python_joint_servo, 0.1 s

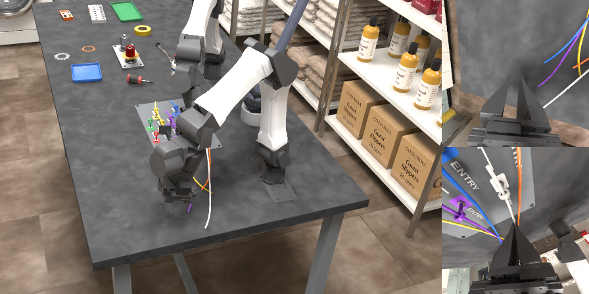R joints 63 29 86 45 68 -18, 216 111 49, -18 45 -87, -97 5 23, 2. L joints -25 7 112 52 72 66, 382 353 76, 26 -21 -94, -96 -2 -27, 19. Camera 593 1332 940, -27 -76 -59, -95 30 6
right.servo_j([1.092, 0.506, 1.503, 0.786, 1.191, -0.307])
right.gripper.move(0.002)
left.servo_j([-0.443, 0.129, 1.951, 0.906, 1.261, 1.147])
left.gripper.move(0.019)

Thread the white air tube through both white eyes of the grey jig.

right.servo_j([1.069, 0.449, 1.588, 0.758, 1.173, -0.333])
right.gripper.move(0.000)
